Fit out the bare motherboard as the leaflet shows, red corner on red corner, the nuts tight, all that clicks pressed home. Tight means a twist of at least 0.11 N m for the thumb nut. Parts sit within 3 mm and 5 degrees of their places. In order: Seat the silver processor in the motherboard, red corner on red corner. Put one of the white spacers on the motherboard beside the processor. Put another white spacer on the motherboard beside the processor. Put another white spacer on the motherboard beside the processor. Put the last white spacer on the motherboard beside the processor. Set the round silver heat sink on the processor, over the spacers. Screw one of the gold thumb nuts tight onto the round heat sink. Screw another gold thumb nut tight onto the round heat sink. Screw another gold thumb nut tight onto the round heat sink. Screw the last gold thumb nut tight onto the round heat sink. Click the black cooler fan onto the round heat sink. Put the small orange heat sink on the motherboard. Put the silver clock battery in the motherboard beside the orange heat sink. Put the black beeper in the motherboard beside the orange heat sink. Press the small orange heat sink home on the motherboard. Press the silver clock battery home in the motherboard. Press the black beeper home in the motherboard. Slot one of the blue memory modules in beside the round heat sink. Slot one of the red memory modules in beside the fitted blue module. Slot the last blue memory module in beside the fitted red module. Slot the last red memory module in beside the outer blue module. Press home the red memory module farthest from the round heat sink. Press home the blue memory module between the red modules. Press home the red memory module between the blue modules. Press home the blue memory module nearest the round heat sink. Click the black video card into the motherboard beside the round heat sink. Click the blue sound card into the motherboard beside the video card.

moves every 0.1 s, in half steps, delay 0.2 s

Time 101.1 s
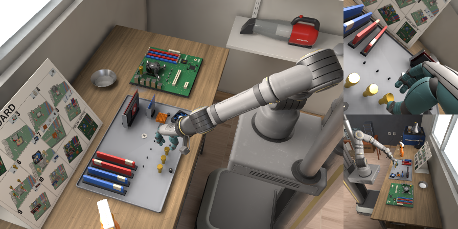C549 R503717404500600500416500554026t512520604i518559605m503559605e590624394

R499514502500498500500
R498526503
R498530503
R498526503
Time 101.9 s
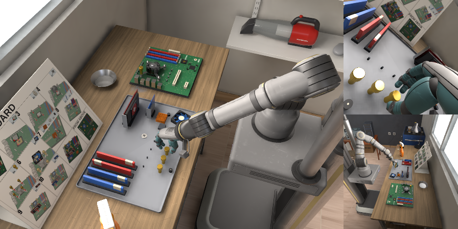C549 R503722404500600500415500553026t512520604i518559605m503559605e588626391

hold
Rt501504500i500496500m500495500
hold
Rm500495500
Rt500503500i500496500m500495500
Rm500495500
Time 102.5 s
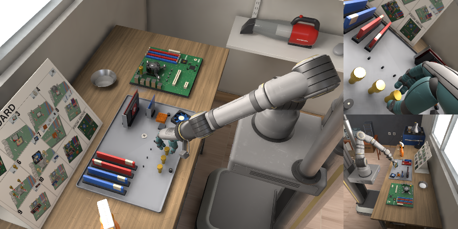C549 R503722404500600500415500553021t513522604i518556605m503555605e587626391

Rt500503500i500496500m500495500
Rt500503500i500496500
Rt500498500i500496500m500500499
Ri500496500m500501499
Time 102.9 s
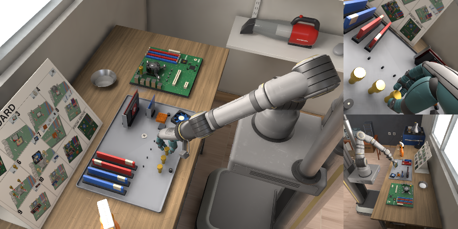C549 R503722404500600500415500553014t513525604i518552605m503550606e587626391

Rt500504499i500499499m500498499
Rt501509498i499497498m501496499
Rt500507499i499498499
Rt500507499i500496499
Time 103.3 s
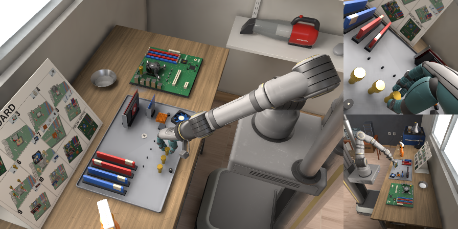C549 R503722404500600500415500553014t513523604i518549605m503550605e587626391

Ri500496499m500496499
R501492503t500507498
R501478503
R499454509
